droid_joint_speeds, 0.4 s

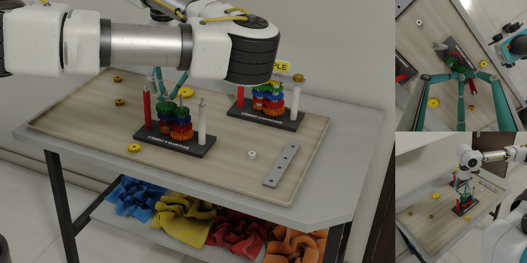R joints 83 55 -81 128 84 -94 -46, 495 -199 135, 0 0 -100, -47 88 0, 13, tips 0 -12 199, 12 8 199, -10 6 199. Torso joints 290. Base. Camera -379 -822 739, 71 43 -55, 52 -85 0

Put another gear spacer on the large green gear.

[-0.03, 0.00, -0.02, 0.00, -0.04, 0.02, 0.00, 1.00, 0.000, 0.000, 0.000, 0.000, 0.000, 0.000, 0.000, 0.000, 0.000, 0.000, 0.000, 0.000, 0.000]
